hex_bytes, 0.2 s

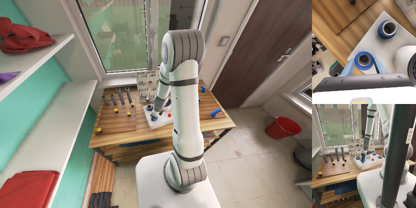R -12 678 463, -21 97 10, 44 0 90, 56. Base. Head -12 49. Camera 790, 0 75 66, 100 0 0

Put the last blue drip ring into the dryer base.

7F37FD83A800800800956800800800800800
